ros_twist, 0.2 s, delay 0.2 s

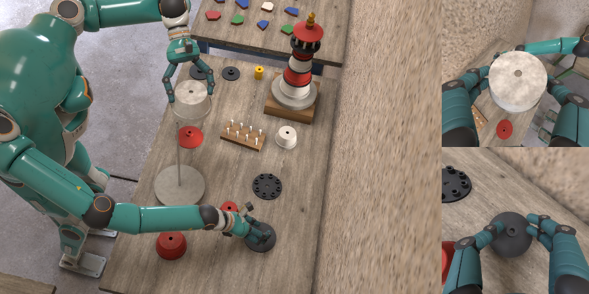R 755 -142 56, 67 33 -66, 62 -74 26, 37, tips 0 -28 145, 12 26 147, -12 26 147. L 492 20 437, 39 -66 -64, -86 -51 1, 89, tips 0 57 145, 12 -48 147, -12 -51 146. Base. Camera 729 -881 1504, -9 57 -82, 97 22 4

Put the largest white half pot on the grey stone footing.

right_twist: {linear: {x: 0.000, y: 0.000, z: 0.000}, angular: {x: 0.00, y: 0.00, z: 0.00}}
right_gripper: {position: 0.037}
right_thumb: {thumb_x: 0.000, thumb_y: 0.000, thumb_z: 0.000}
right_index: {index_x: 0.000, index_y: 0.000, index_z: 0.000}
right_middle: {middle_x: 0.000, middle_y: 0.000, middle_z: 0.000}
left_twist: {linear: {x: -0.041, y: -0.061, z: -0.058}, angular: {x: -0.03, y: -0.01, z: -0.02}}
left_gripper: {position: 0.074}
left_thumb: {thumb_x: 0.000, thumb_y: 0.000, thumb_z: 0.000}
left_index: {index_x: 0.000, index_y: 0.000, index_z: 0.000}
left_middle: {middle_x: 0.000, middle_y: 0.000, middle_z: 0.000}
cmd_vel: {linear: {x: 0.000, y: 0.000}, angular: {z: 0.00}}
